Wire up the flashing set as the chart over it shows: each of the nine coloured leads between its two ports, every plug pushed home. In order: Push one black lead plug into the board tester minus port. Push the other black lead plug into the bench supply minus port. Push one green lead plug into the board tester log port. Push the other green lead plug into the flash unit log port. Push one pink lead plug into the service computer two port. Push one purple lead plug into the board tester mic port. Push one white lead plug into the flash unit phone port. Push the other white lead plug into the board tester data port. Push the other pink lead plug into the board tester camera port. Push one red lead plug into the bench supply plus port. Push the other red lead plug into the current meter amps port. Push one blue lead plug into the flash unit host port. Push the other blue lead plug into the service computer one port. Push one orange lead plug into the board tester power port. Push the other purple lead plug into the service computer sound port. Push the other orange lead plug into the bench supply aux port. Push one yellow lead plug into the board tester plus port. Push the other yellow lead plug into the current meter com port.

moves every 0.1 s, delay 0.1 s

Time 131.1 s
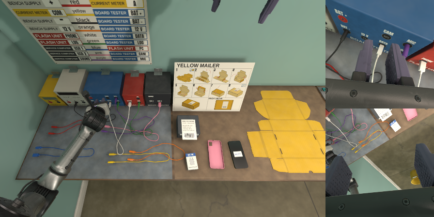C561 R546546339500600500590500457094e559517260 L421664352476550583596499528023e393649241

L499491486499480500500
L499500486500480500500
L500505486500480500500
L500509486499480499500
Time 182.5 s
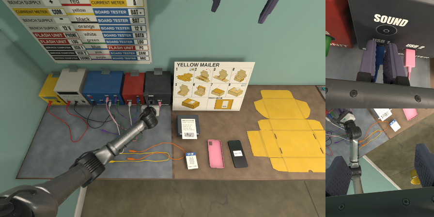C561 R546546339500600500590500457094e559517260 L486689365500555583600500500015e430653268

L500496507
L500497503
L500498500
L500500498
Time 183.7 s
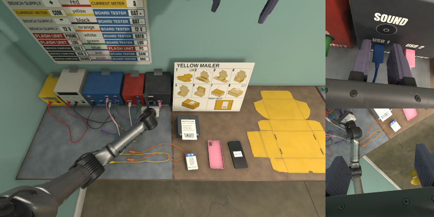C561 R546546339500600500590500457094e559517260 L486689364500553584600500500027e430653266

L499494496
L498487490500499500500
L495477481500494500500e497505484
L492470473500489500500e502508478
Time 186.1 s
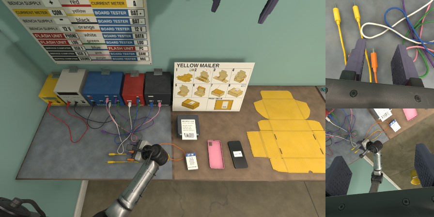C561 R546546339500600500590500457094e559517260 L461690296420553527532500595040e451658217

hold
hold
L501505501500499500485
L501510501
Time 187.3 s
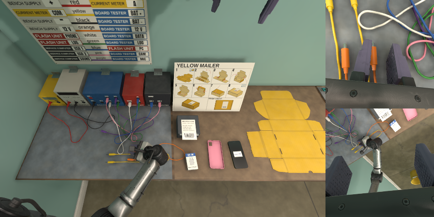C561 R546546339500600500590500457094e559517260 L461698298419553526531500595025e452658220

L502500509
L501501508
L500502504
L500502500
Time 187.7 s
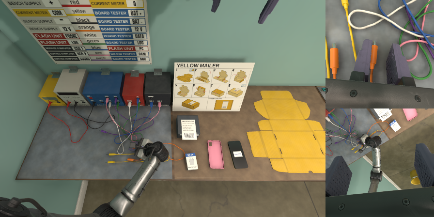C561 R546546339500600500590500457094e559517260 L462698301419553526531500595025e453659223

L500503496
L499503496
L499502498
hold
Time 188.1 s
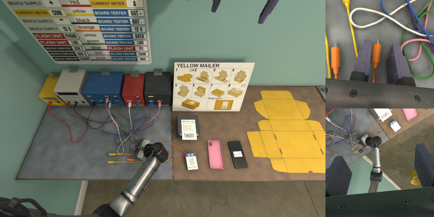C561 R546546339500600500590500457094e559517260 L462700300419553526531500595025e453659222

hold
L500500500500499500475
hold
hold
hold
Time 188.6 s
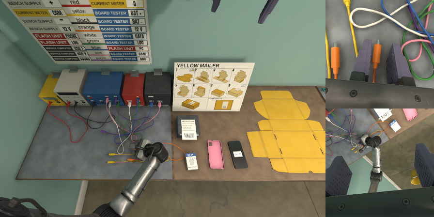C561 R546546339500600500590500457094e559517260 L461700300419553525530500595021e453659223

hold
hold
hold
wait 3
L500492500500501500500
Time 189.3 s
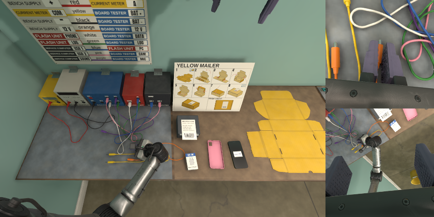C561 R546546339500600500590500457094e559517260 L461700300419553525530500595010e453659223

L498482502500502500500
L492470507500506500500
L484461513500511500500
L477459518500516500500
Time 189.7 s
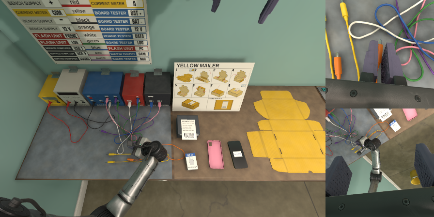C561 R546546339500600500590500457094e559517260 L459691302421553530536500593010e451659221

L473461521500518500500
L469465525501519500500
L465469528501519501500
L461475530500519501500
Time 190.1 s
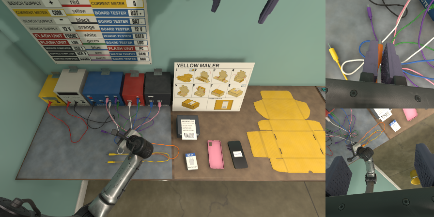C561 R546546339500600500590500457094e559517260 L448675311432554550559500581010e436660221

L460479531500518500500
L459482532501517500500
L459483532500517500500
L458484531500517500500
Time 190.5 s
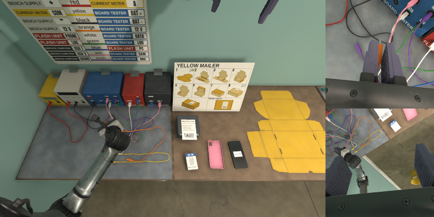C561 R546546339500600500590500457094e559517260 L431666325447553566578500563010e414657226

L459485532500518500500
L463493532500518500500
L468503532500519500500
L477519530500519499500
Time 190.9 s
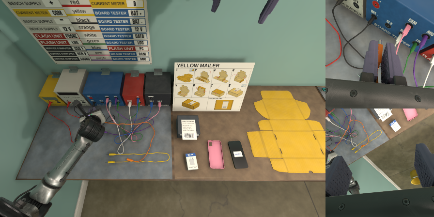C561 R546546339500600500590500457094e559517260 L414662338466553577591500540010e391648232

L485533528500519499500
L494544525500517500500
L500549522500516500500e498497515
L503548519500514500500e504502516
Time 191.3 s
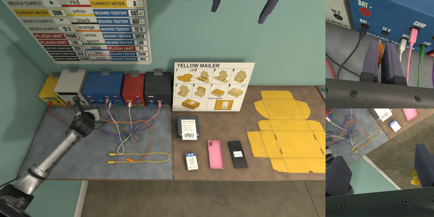C561 R546546339500600500590500457094e559517260 L409676350487553584599500515010e378639238

L503541517500512500500e506502518
L502525516500507500500e505501518
L502511515499503500500e504500516
L501504509
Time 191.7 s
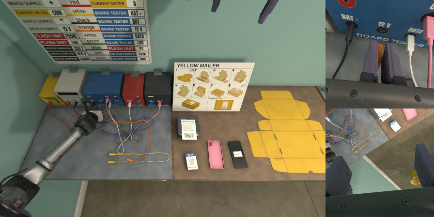C561 R546546339500600500590500457094e559517260 L409689358499553585600500501010e380640246

hold
L500501499500500500500
hold
hold
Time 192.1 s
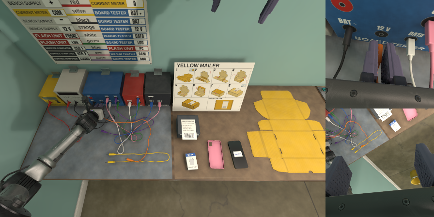C561 R546546339500600500590500457094e559517260 L410690359499553585600500501010e381640248

L501500503
L501500506501501500500
L501500508
L500499509
L500498509
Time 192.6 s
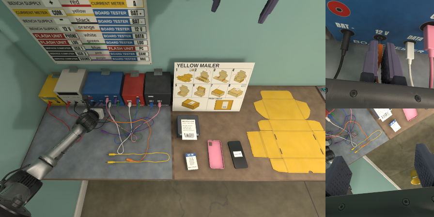C561 R546546339500600500590500457094e559517260 L410690361500553585600500500010e381640250

L500497511
L500496514
L500495515
L500494514
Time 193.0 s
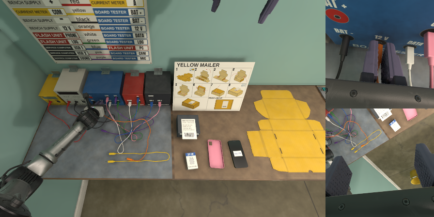C561 R546546339500600500590500457094e559517260 L410690364500554584600500500010e381639253

hold
L500496507
L500497504
L500499501
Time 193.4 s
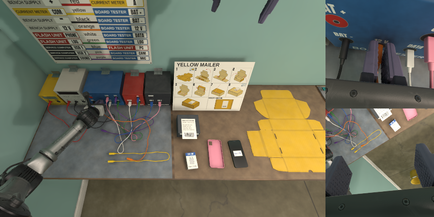C561 R546546339500600500590500457094e559517260 L410690364500554584600500500010e381638254

L501500498
L501500498
hold
hold
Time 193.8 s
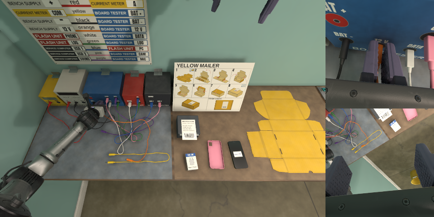C561 R546546339500600500590500457094e559517260 L410690364500553585600500500010e382639252

L501500498500500500512
hold
hold
hold
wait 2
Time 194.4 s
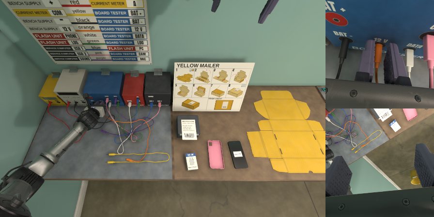C561 R546546339500600500590500457094e559517260 L410690364500552585600500500022e382640252

L500496497
L500490493
L499478488499497500500
L498464483499491499500e490496483
